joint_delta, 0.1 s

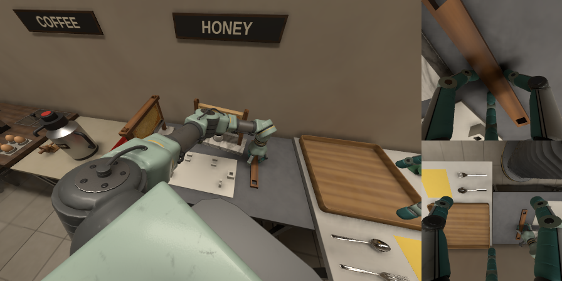R joints 114 43 -91 106 -111 123 113, 450 -206 398, 0 0 -100, 0 100 0, 142, tips 0 -82 147, 71 41 147, -71 41 147. L joints 69 23 -90 63 -130 87 -44, 587 176 18, 0 0 -100, 49 -87 0, 48, tips 0 32 148, 27 -17 147, -27 -17 147. Torso joints 421. Base. Head 41 47. Camera 87 52 676, 51 45 -73, 66 -75 0

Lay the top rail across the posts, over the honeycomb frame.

L500500500499500500500484t500485495i495510497m504510497 B500500500
